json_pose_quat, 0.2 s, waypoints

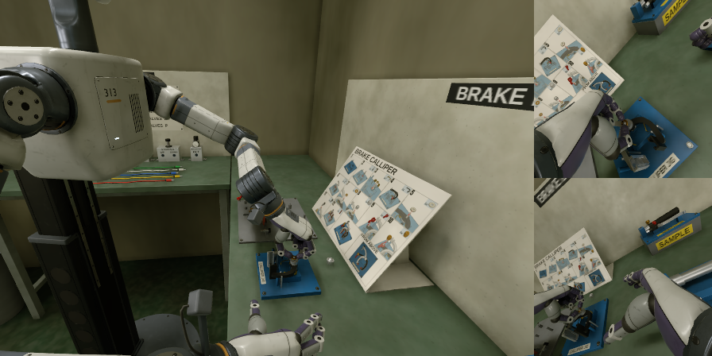R 538 -264 84, 18 91 -36, 98 -20 0, 96, tips 15 -12 123, 21 106 124, 4 106 125, -13 107 122, -28 104 102. L 565 -78 53, 2 1 -100, -100 6 -2, 3, tips 18 -33 107, 18 -57 108, 7 -45 65, -10 -42 57, -22 -42 52. Base. Camera 520 -575 474, -6 93 -37, 100 8 2
{"right": {"position": [0.538, -0.264, 0.084], "rotation": [0.357, -0.638, -0.524, -0.436], "gripper": 0.096, "thumb": [0.015, -0.012, 0.123], "index": [0.021, 0.106, 0.124], "middle": [0.004, 0.106, 0.125], "ring": [-0.013, 0.107, 0.122], "little": [-0.028, 0.104, 0.102]}, "left": {"position": [0.565, -0.078, 0.053], "rotation": [0.008, -0.687, 0.726, -0.003], "gripper": 0.003, "thumb": [0.018, -0.033, 0.107], "index": [0.018, -0.057, 0.108], "middle": [0.007, -0.045, 0.065], "ring": [-0.010, -0.042, 0.057], "little": [-0.022, -0.042, 0.052]}, "base": [0.000, 0.000, 0.000]}

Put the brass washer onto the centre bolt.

{"left": {"position": [0.565, -0.079, 0.049], "gripper": 0.000, "thumb": [0.018, -0.036, 0.106], "index": [0.019, -0.053, 0.105], "little": [-0.021, -0.042, 0.052]}}
